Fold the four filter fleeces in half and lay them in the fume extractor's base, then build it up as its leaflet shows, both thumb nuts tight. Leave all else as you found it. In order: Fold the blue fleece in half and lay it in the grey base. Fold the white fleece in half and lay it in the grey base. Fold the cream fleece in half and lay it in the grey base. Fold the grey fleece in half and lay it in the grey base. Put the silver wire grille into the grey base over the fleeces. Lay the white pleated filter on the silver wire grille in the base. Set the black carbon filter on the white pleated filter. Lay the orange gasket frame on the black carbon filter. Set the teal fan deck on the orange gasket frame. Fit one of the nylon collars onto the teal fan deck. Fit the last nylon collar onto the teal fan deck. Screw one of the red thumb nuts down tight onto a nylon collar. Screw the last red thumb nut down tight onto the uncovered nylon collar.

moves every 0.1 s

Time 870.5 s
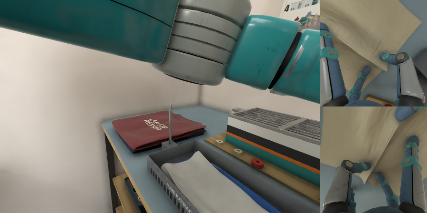C515 R593568227500600500597500525016t500484620i582500620m500513619r419500620e622501162 L573566270500600500403500476028t500524622i595500610m500483622r406500610e510494300 E539515

Rt500504499i504500498m500494498r495500497 Lm500503501
R500500499t500512494i505500496m500485492r494500496 Lm500504501
R500501499t500517490i505500497m500478485r495500497 Lt500499500m500501500
R500502500t500515491i502500499m500481487 Lt500492498i500500499m500511495r499500499
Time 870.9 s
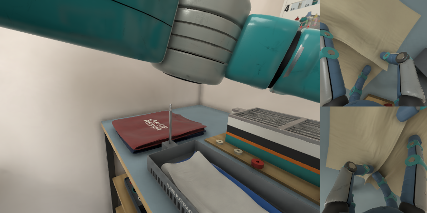C515 R593568227500600500597500525000t500492617i584500618m500505615r416500618e622501162 L573566270500600500403500476028t500526623i595500610m500484623r406500610e510494300 E539515

R499502500t500493505i512500491m500509506r488500490 Lt500483493i498500502m500522487r502500501
R499502500t500501501i508500494m500497501r490500492 Lt500476487i496500503m500531477r504500503
Rt500509495i505500496m500486492r495500496 L500501500t500480489i495500504m500525481r506500504
Rt500514492i497500502m500478484r501500500 Lt500487493i495500504m500516488r504500503
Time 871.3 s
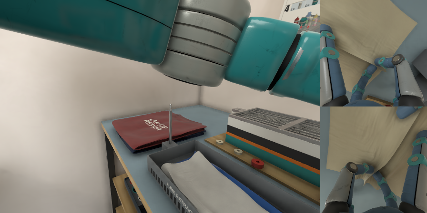C515 R593569227500600500597500525000t500492617i593500612m500506617r410500614e622501162 L572567270500600500403500476000t500511617i591500613m500500615r412500615e510494300 E539515

R500502499t500514492i495500504m500478484r503500502 Lt500488494i495500504r502500502
Rt500514493i495500504r503500502 Lt500487492i495500503m500517487r501500500
Ri494500504m500477484 Lt500484491i497500502m500519486
Rt500514492i496500503m500477483 Lt500483491m500520486r501500500
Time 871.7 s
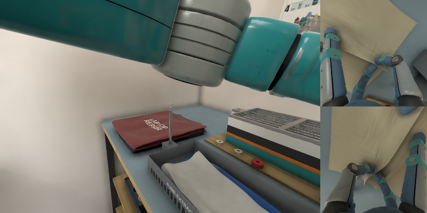C515 R593569227500600500597500525000t500494618i588500615m500506618r416500618e622501162 L572567270500600500403500476000t500512619i585500617m500501615r416500618e510494300 E539515

Rt500514491m500476482r499500499 Li497500502m500520485r505500503
R500499499t500515491i498500501 L500496499t500482489m500522483r506500503
R500495499i499500500 L500493499t500481488m500522482r506500503
R500489500t500515490m500475480 L500487500t500480487m500523481
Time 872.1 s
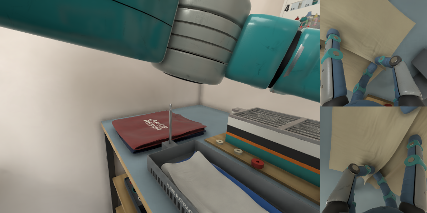C515 R593568227500600500597500525000t500495619i583500618m500506620r419500620e622501162 L572565269500600500403500476000t500512622i582500619m500501618r421500620e510493300 E539515

R500482500i498500501 L499483500r504500502
R500479500t500515489i495500503m500474479 L499481500
R499478500 L500480499t500479486m500523479
R499476500 L500476500
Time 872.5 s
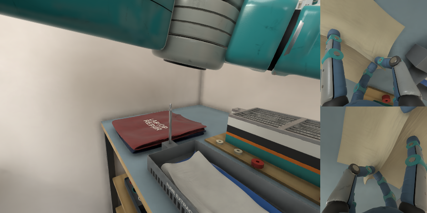C515 R593560227500600500597500525000t500495619i580500620m500507620r420500620e623497162 L572558270500600500403500476000t500512622i582500619m500501619r424500622e510489302 E539515

R500473501 L499474501
R499471501 L498472502
R499470502 L499470502
R499470502 L499469501
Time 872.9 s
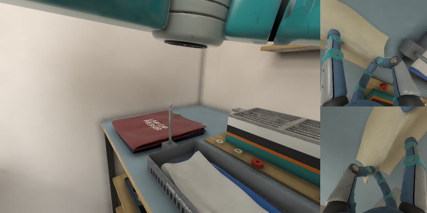C515 R593548228500600500597500525000t500495619i579500621m500507620r420500620e624490163 L572546270500600500403500476000t500512622i582500619m500501619r425500622e509482304 E539515

R499469502 L498469502
R499469502 L498469502
R499470503 L498470502
R498471504 L498470503
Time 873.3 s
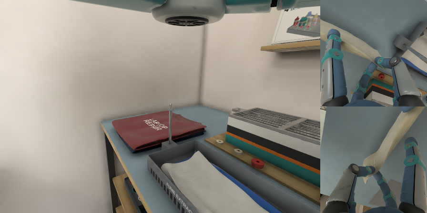C515 R593535229500600500597500525000t500495619i578500621m500507620r420500620e625484164 L571533271500600500403500476000t500512622i582500619m500501619r425500622e508475306 E539515

R497472508 L497472507
R494476515 L494476515
R491480523 L491481523
R488483528 L488484529
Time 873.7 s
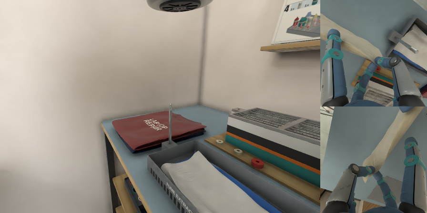C515 R590525236500600500597500525000t500495619i578500621m500507620r420500620e626482174 L569523278500600500403500476000t500512622i582500619m500501619r425500622e505469311 E539515

R487485531500501500500 L487485531
R485489533e497496543 L485488532
R483492534e495490542 L483491534
R480495536e492492543 L480495536
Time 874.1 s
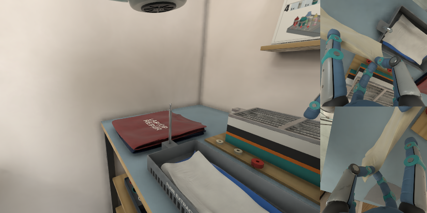C515 R584521250500600499597500524000t500495619i578500621m500507620r420500620e625480192 L563518292500600500403500476000t500512622i582500619m500501619r425500622e497467320 E539515

R479497537e489499544 L479498537
R478498537e487501542 L478499537
R478499537 L478499537
R478499537 L478498537
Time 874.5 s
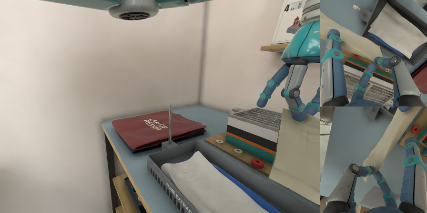C515 R575520266500600499597500524000t500495619i578500621m500507620r420500620e619480211 L554518308500600500403500476000t500512622i582500619m500501619r425500622e485467330 E539515

R478499537 L478499537
R478498537 L478499537
R478499537 L478498537
R479499537 L478498537
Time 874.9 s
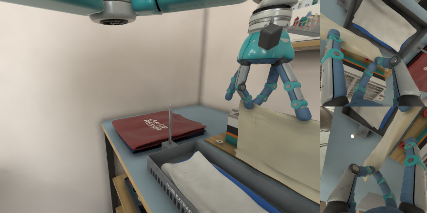C515 R566520283500600499597500524000t500495619i578500621m500507620r420500620e610479227 L545518325500600500403500476000t500512622i582500619m500501619r425500622e474468337 E539515

R478498537 L478499536
R477499533 L476499534
R475499529 L475498529
R472498519500500501500 L472498519
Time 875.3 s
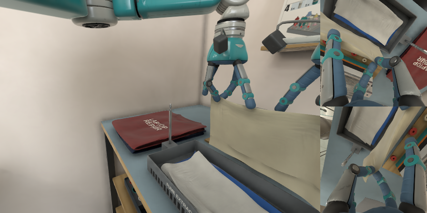C515 R557521298501600499597500524000t500495619i578500621m500507620r420500620e598478239 L535518339500600500403500476000t500512622i582500619m500501619r425500622e463468341 E539515

R470498508 L470498508
R469499497 L469498497
R469499489501500500500 L469499489
R469499484 L469499484
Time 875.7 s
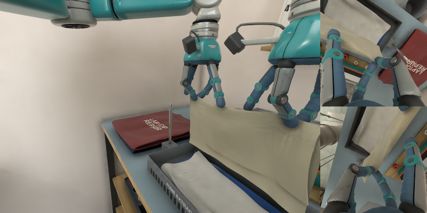C515 R545521299500600499597500524000t500495619i578500621m500507620r420500620e591478245 L523518341500600500403500476000t500512622i582500619m500501619r425500622e450468344 E539515

R469499483 L470499483
R469499483e490499506 L470499482
R471499483e490497506 L471499483
R476499485 L476498486
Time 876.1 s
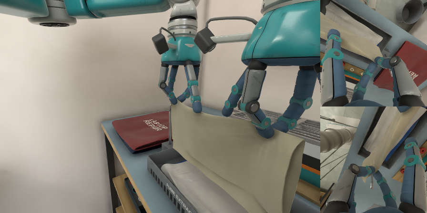C515 R531521291500600500597500524000t500495619i578500621m500507620r420500620e587478247 L509519333500600501403500476000t500512622i582500619m500501619r425500622e438467344 E539515

R483499489 L482499490
R491499495 L491499494
hold
hold
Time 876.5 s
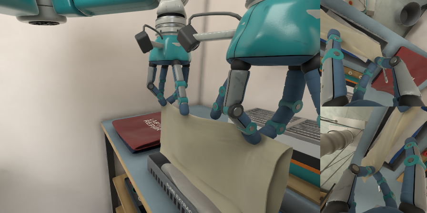C515 R526521289500600500597500524000t500495619i578500621m500507620r419500620e585478248 L504519330500600500403500476000t500512622i582500619m500501619r425500622e434466344 E539515

hold
hold
hold
L499498500
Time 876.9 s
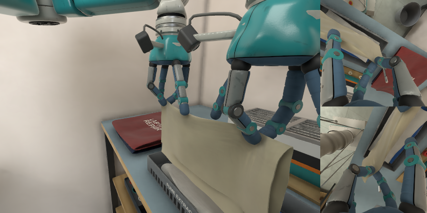C515 R526521289500600500597500524000t500495619i578500621m500507620r419500620e585478248 L504519330500600500403500476000t500512622i582500619m500501619r425500622e434466344 E539515

L499497500
R499498499
hold
hold
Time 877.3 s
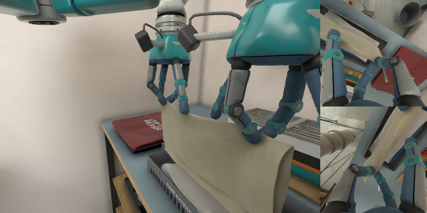C515 R526521289500600500597500524000t500495619i578500621m500507620r419500620e585478248 L504518330500600500403500476000t500512622i582500619m500501619r425500622e433466344 E539515

hold
hold
hold
hold
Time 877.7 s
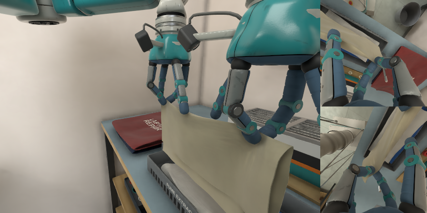C515 R526521289500600500597500524000t500495619i578500621m500507620r419500620e585478248 L504518330500600500403500476000t500512622i582500619m500501619r425500622e433466344 E539515

Lr504500501
Lr505500501
Lr515500505
Lr515500504
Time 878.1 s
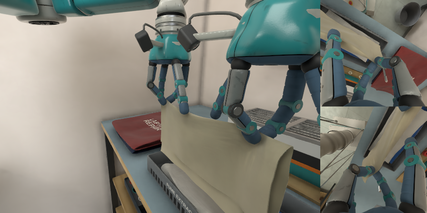C515 R526521289500600500597500524000t500495619i578500621m500507620r419500620e585478248 L504518330500600500403500476000t500512622i582500619m500501619r431500624e433466344 E539515

Lr515500504
Lr511500502
Lr509500501
hold
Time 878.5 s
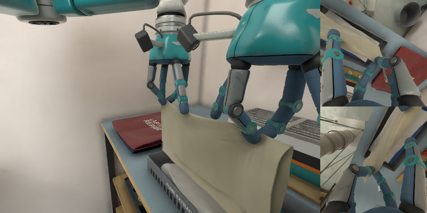C515 R526521289500600500597500524000t500495619i578500621m500507620r419500620e585478248 L504518330500600500403500476000t500512622i582500619m500501619r446500628e433466344 E539515

Lr505500500
Lr505500499
hold
Lr504500499
Lr504500499
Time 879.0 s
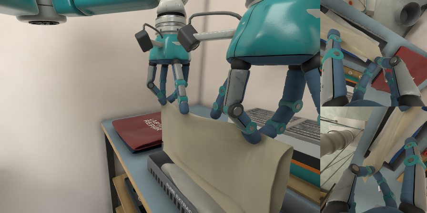C515 R526521289500600500597500524000t500495619i578500621m500507620r419500620e585478248 L504518330500600500403500476000t500512622i582500619m500501619r453500627e433466344 E539515

Lr505500499
Lr505500499
Lr505500499
Lr504500498
Rr498500499 Lr504500498
Rr496500497 Lr504500498
Rr508500504
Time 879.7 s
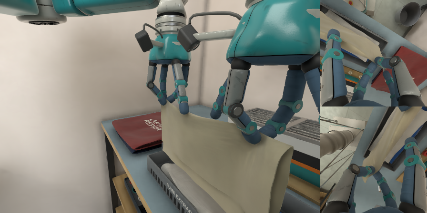C515 R526521289500600500597500524000t500495619i578500621m500507620r418500620e585478248 L504518330500600500403500476000t500512622i582500619m500501619r462500624e433466344 E539515

Rr509500505
Rr507500504
hold
Rr501500500
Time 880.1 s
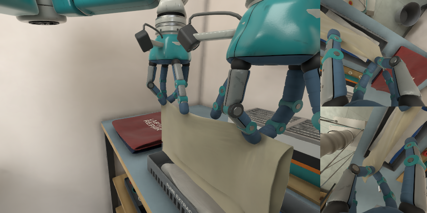C515 R526521289500600500597500524000t500495619i578500621m500507620r427500624e585478248 L504518330500600500403500476000t500512622i582500619m500501619r464500623e433466344 E539515

hold
hold
Rr497500499
hold
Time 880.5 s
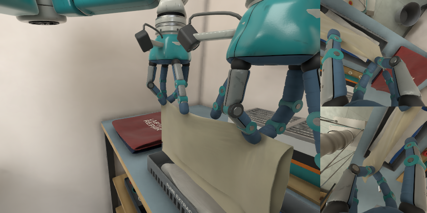C515 R526521289500600500597500524000t500495619i578500621m500507620r431500626e585478248 L504518330500600500403500476000t500512622i582500619m500501619r464500623e433466344 E539515

hold
Rr494500497
Rr499500500
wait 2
Rr502500501
Rr503500501
hold
Rr501500500
Rr503500501
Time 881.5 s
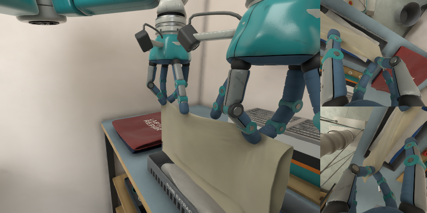C515 R526521289500600500597500524000t500495619i578500621m500507620r431500626e585478248 L504518330500600500403500476000t500512622i582500619m500501619r464500623e433466344 E539515

Rr504500501
hold
Rr504500501
Rr495500497
Rr502500500
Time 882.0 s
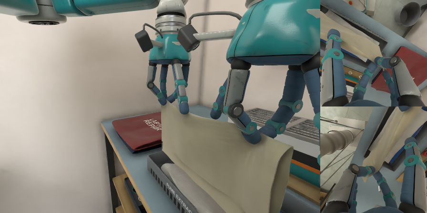C515 R526521289500600500597500524000t500495619i578500621m500507620r436500627e585478248 L504518330500600500403500476000t500512622i582500619m500501619r464500623e433466344 E539515

Rr510500502
Rr514500503
Rr513500502
Rr509500501
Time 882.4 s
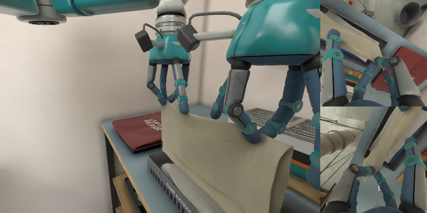C515 R526521289500600500597500524000t500495619i578500621m500507620r446500629e585478248 L504518330500600500403500476000t500512622i582500619m500501619r464500623e433466344 E539515

Rr507500500
Rr506500500
Rr505500499
Rr505500499
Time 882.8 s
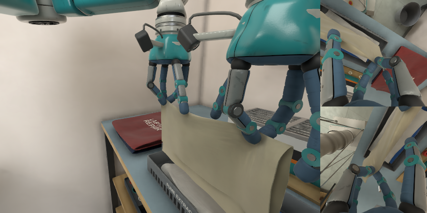C515 R526521289500600500597500524000t500495619i578500621m500507620r455500628e585478248 L504518330500600500403500476000t500512622i582500619m500501619r464500623e433466344 E539515

Rr505500499
Rr505500499
Rr505500499
Rr505500499 L499499499
R499501499r504500498 L499501499
R499504499r504500498 L499503499
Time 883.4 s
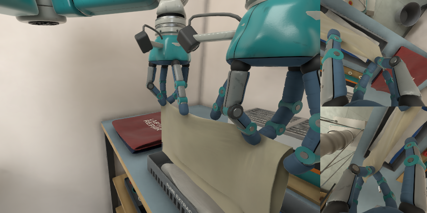C515 R526522289500600500597500524000t500495619i578500621m500507620r462500626e585478248 L504519330500600500403500476000t500512622i582500619m500501619r464500623e433466344 E539515

R499505499r504500498 L499505499
R499504499r504500498 L499505499
R499504499r504500498 L499504499
R499504500 L499504499
